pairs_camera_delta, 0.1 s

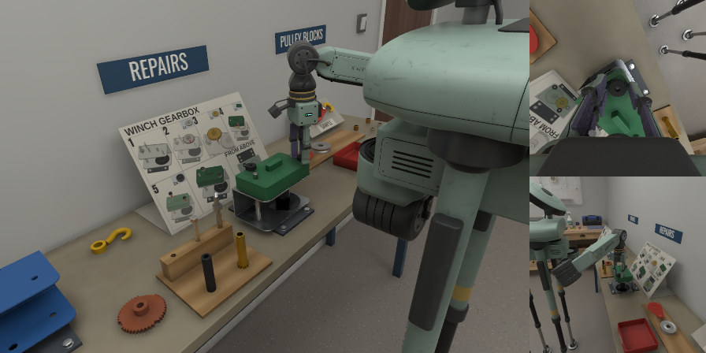R 99 -60 899, 5 88 47, 28 44 -85, 36. Base. Camera 536, -5 -88 -47

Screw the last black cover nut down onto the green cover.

position x=+0 y=+0 z=+0 rotation rx=-1.6 ry=-25.3 rz=-13.4
